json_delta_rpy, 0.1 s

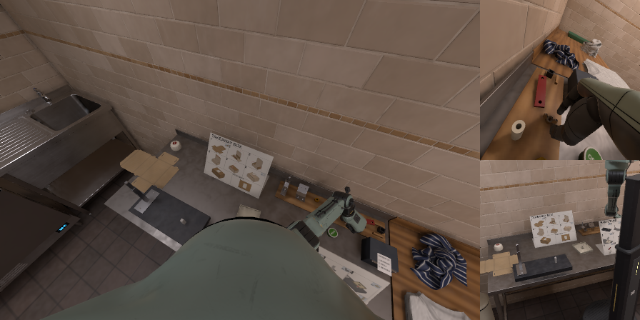R 422 -562 44, 14 -10 -99, -57 -82 0, 14, tips 20 33 149, 20 80 150, 8 52 90, -13 49 80. Base. Head 6 53. Camera 104 7 963, 60 6 -80, 10 -100 0

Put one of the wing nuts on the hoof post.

{"arm": {"position": {"x": -0.5, "y": -0.7, "z": -0.9}, "grip": 0.08, "thumb": {"thumb_x": 0.0, "thumb_y": 1.6, "thumb_z": 0.0}, "index": {"index_x": 0.2, "index_y": -1.5, "index_z": 0.0}}}
